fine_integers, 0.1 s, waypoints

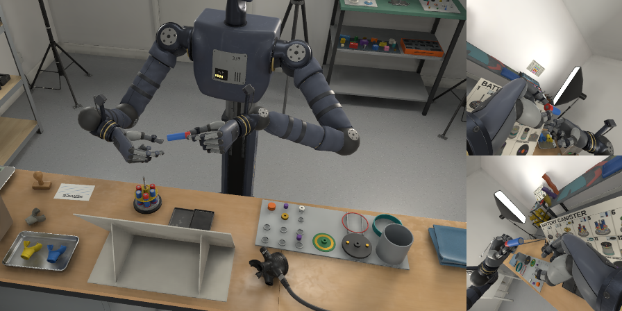R 540 -93 331, -42 88 -20, 90 39 -17, 15, tips 15 25 125, 16 68 126, 7 43 74, -10 40 66, -21 39 59. L 539 10 397, 33 -94 -9, -93 -30 -20, 5, tips 16 -32 124, 16 -59 125, 7 -45 62, -10 -43 56, -22 -42 51. Base. Camera 1375 335 1112, -73 -18 -66, -26 96 3
53998,-9343,33100,-11066,-14509,-6768,1540,1502,2511,12452,1560,6780,12599,656,4322,7379,-1019,4028,6599,-2145,3943,5917,53859,1020,39743,14502,-12673,15303,532,1594,-3186,12388,1649,-5925,12527,684,-4511,6224,-1002,-4261,5591,-2182,-4176,5085,0,0,0

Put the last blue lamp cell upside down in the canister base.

55927,-8816,37100,-10781,-12217,-7301,1512,1513,2492,12454,1555,6768,12595,653,4330,7398,-1023,4037,6603,-2117,3934,5917,54070,248,40943,14150,-12239,15705,0,1825,-4867,11806,1874,-4305,11914,684,-4512,6214,-1051,-4212,5603,-2142,-4176,5078,-1,2,-1
